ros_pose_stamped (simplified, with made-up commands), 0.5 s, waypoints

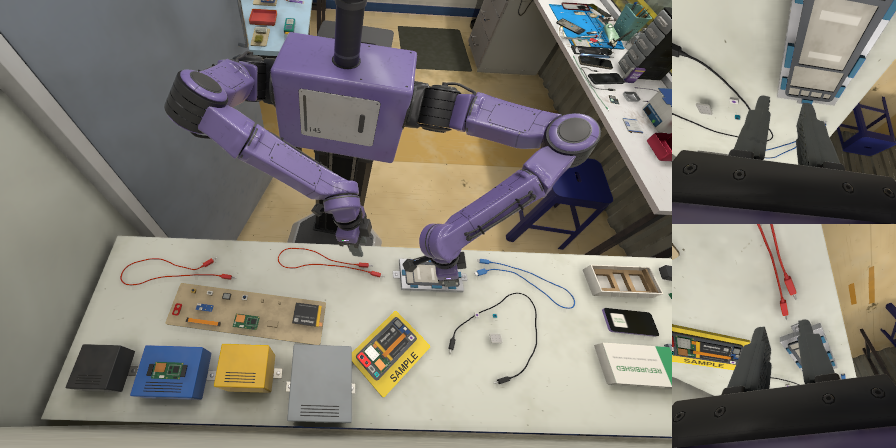R 371 114 147, 2 29 -96, -100 9 1, 31. L 386 372 102, -6 40 -91, -99 -13 0, 30. Base. Camera 786 97 931, -51 -6 -86, -19 98 4
right_pose: {position: {x: 0.3713, y: 0.1142, z: 0.1474}, orientation: {x: -0.668, y: 0.729, z: 0.103, w: 0.107}}
right_gripper: {position: 0.0306}
left_pose: {position: {x: 0.3862, y: 0.3715, z: 0.1022}, orientation: {x: -0.736, y: 0.645, z: 0.157, w: 0.134}}
left_gripper: {position: 0.0300}
base: {forward: 0.0000, left: 0.0000, turn_left: 0.000}

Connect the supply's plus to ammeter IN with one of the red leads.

right_pose: {position: {x: 0.3791, y: 0.1729, z: 0.0735}, orientation: {x: -0.667, y: 0.729, z: 0.104, w: 0.112}}
left_pose: {position: {x: 0.3859, y: 0.3709, z: 0.0980}, orientation: {x: -0.736, y: 0.645, z: 0.154, w: 0.134}}
